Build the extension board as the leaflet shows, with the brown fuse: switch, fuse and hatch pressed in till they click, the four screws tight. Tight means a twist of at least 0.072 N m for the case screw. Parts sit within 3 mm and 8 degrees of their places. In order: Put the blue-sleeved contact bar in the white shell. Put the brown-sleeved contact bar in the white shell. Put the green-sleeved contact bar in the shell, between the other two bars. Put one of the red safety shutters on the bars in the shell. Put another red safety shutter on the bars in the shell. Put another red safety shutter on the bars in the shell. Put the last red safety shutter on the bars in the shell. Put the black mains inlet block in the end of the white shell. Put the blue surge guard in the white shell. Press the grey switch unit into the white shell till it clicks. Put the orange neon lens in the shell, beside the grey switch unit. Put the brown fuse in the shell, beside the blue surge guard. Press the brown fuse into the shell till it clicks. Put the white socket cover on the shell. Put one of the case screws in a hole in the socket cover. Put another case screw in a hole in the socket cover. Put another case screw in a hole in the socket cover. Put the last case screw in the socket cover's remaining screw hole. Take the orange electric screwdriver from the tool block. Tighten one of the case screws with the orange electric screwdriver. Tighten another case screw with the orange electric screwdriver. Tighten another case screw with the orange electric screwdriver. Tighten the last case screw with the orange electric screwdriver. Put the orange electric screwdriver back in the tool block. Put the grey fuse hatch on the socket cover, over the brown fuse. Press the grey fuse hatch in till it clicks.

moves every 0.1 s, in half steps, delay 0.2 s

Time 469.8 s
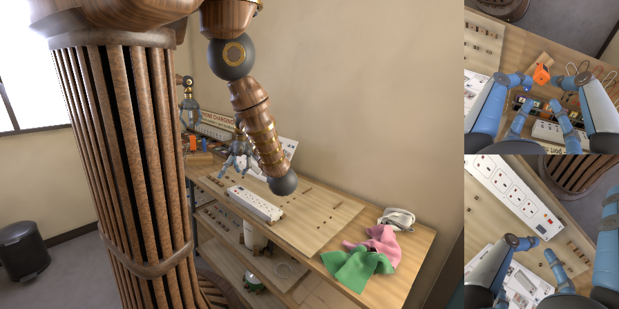C522 R512629509501600500436501577020t500480679i644500659m500520679r354500658e544594416 L428591619501600499403501476058t500539679i539500678m500461679r462500679e339498568

hold
hold
hold
hold
hold
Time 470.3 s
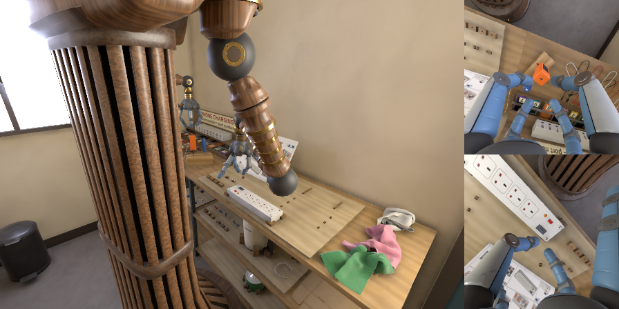C522 R512629509501600500436501577020t500480679i644500659m500520679r354500658e544594416 L428591619501600498403501476058t500539679i539500678m500461679r462500679e339498568

done
